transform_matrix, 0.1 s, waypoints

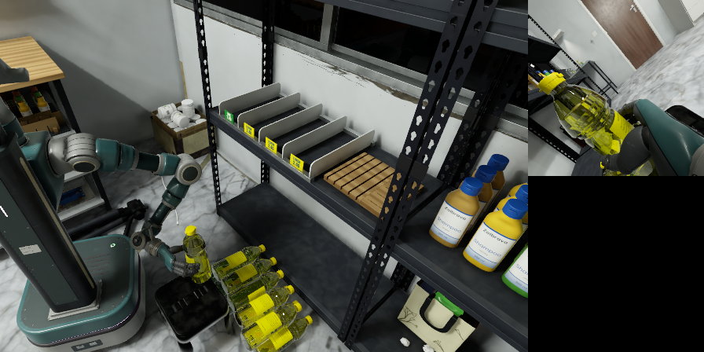R -115 -443 355, -10 -98 -16, -99 10 6, 64, tips 13 8 124, 20 87 126, 4 88 125, -13 89 122, -27 86 110. Base. Camera -889 -469 1360, 74 -22 -64, -27 -96 1
matrix: 0.040 -0.994 -0.103 -0.115 -0.162 0.095 -0.982 -0.443 0.986 0.056 -0.157 0.355; gripper: 0.064; thumb: 0.013 0.008 0.124; index: 0.020 0.087 0.126; middle: 0.004 0.088 0.125; ring: -0.013 0.089 0.122; little: -0.027 0.086 0.110
base: 0.000 0.000 0.000

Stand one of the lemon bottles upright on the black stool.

matrix: 0.014 -0.998 -0.058 -0.119 -0.153 0.055 -0.987 -0.425 0.988 0.023 -0.152 0.355; gripper: 0.050; thumb: 0.018 0.047 0.116; index: 0.021 0.073 0.126; middle: 0.004 0.075 0.123; ring: -0.012 0.083 0.121; little: -0.027 0.088 0.109
